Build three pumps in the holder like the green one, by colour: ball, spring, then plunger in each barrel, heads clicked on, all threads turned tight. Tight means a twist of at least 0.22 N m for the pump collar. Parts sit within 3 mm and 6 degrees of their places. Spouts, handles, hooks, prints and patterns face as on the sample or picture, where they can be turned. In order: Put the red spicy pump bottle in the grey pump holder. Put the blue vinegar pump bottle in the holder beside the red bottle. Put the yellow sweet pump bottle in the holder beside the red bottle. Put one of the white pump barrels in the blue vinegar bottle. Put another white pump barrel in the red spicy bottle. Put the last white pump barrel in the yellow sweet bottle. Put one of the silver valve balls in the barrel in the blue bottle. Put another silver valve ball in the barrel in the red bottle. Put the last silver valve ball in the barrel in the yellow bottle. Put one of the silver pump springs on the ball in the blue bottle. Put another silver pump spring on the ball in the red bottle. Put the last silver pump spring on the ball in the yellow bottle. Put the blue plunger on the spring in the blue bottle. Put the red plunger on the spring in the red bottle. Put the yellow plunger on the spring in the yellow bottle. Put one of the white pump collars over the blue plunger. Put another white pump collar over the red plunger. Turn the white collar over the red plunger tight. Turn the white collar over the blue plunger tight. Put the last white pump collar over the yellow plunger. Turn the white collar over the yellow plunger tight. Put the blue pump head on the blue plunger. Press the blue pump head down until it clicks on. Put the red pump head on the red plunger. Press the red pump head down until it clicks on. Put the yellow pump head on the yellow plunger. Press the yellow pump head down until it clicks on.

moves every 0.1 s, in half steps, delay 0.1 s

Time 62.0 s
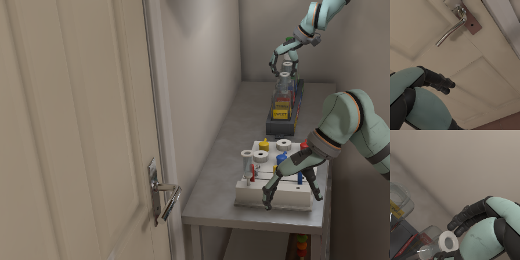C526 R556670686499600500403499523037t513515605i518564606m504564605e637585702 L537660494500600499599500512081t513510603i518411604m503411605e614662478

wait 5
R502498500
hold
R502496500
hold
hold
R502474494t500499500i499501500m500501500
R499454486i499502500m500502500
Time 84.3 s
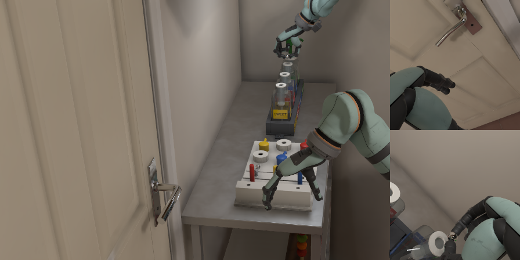C526 R561667711500600500403500523003t514527590i515549592m505537556e643580701 L537660494500600499599500512081t513510603i518411604m503411605e614662478

R502498498
R502512498
R502524500t500502499i500498499
R502516500t500501500i500499500
Rt500499500i500501500
Rt500499500i500501500
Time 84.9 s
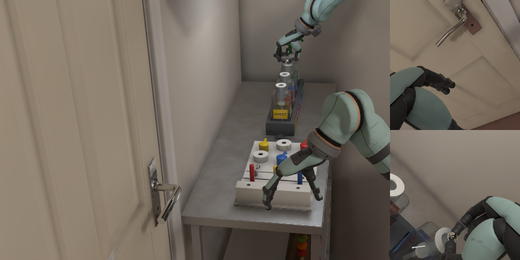C526 R560671711500600500403500522004t514526591i515549592m505537556e641582702 L537660494500600499599500512081t513510603i518411604m503411605e614662478

R504496498t500498500i500502500
Rt500497500i500503500
Rt500496500i500503500
Rt500499500i499504500m500500502
Rm500500503
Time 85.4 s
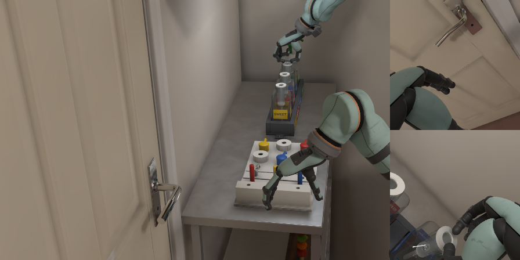C526 R561671711500600500403500522009t514523590i515553592m505537557e641582702 L537660494500600499599500512081t513510603i518411604m503411605e614662478

Rm500500503
hold
hold
hold
hold
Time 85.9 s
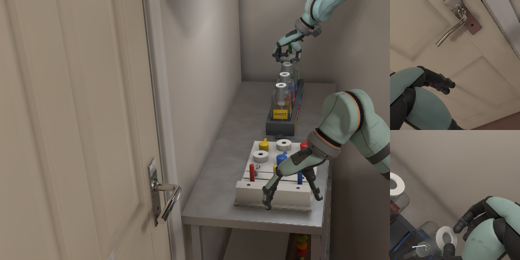C526 R561671711500600500403500522010t514524591i514555592m505537560e641582702 L537660494500600499599500512081t513510603i518411604m503411605e614662478

R502496496
R502496494
hold
Rm500500501
Rm500500502
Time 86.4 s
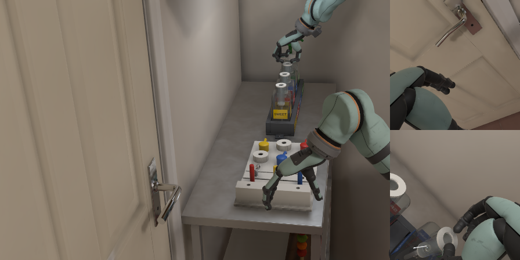C526 R561671710500600500403500522010t514524591i514555592m505537560e641582702 L537660494500600499599500512081t513510603i518411604m503411605e614662478

R502492498t500498500i500502499
R500474496
R499458488m500500501
R492460460
R482472429
R475486410498500500500
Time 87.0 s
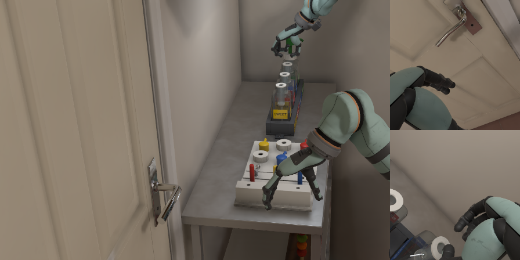C526 R558664702500600501403500523012t514522590i514557591m505536562e643579701 L537660494500600499599500512081t513510603i518411604m503411605e614662478

R471496402
R470502400500500500500
R472506400
R472508398e442538499
R472512398
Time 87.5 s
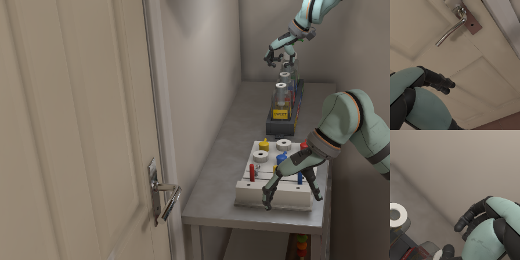C526 R550665678500600500403500523013t514522590i514557591m505536562e631588702 L537660494500600499599500512081t513510603i518411604m503411605e614662478

R472514400
R472516400
R472518400
R473520402
R473522404e422548458
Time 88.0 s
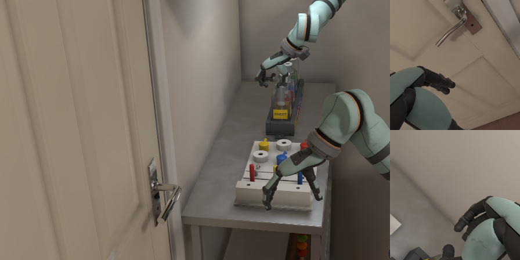C526 R542670650500600500403500523013t514522590i514557591m505536562e610603696 L537660494500600499599500512081t513510603i518411604m503411605e614662478

R473526404e423544450
R473528404
R473530404
R473534406
R475540410
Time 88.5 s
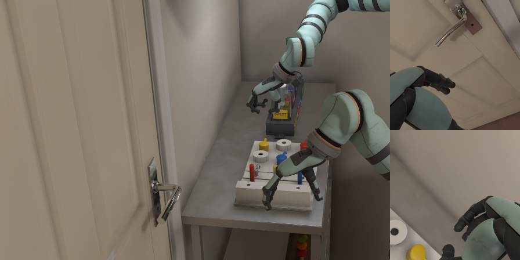C526 R532680621500600500403500523013t514522590i514557591m505536562e590616679 L537660493500600499599500512081t513510603i518411604m503411605e614662478

R477548415
R480554425
R487552449
R493544474
R500524492
